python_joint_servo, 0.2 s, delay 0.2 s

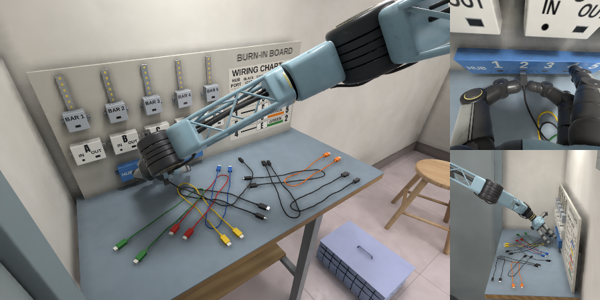R joints 4 110 67 80 18 -64 7, 811 450 60, 75 11 -66, 19 -98 5, 8, tips 0 -18 159, 30 94 177, 0 13 161, -30 94 176. Torso joints 774. Camera 147 392 505, 83 -22 -51, -27 -96 -3
arm.servo_j([0.063, 1.923, 1.175, 1.400, 0.308, -1.119, 0.123])
arm.gripper.move(0.008)
arm.move_thumb(0.000, -0.018, 0.159)
arm.move_index(0.030, 0.094, 0.177)
arm.move_middle(0.000, 0.013, 0.161)
arm.move_ring(-0.030, 0.094, 0.176)
torso.move(0.774)

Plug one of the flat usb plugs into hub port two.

arm.servo_j([0.034, 1.923, 1.182, 1.364, 0.323, -1.145, 0.123])
arm.gripper.move(0.000)
arm.move_thumb(0.000, -0.007, 0.152)
arm.move_index(0.030, 0.094, 0.176)
arm.move_middle(0.000, -0.006, 0.149)
arm.move_ring(-0.030, 0.094, 0.177)
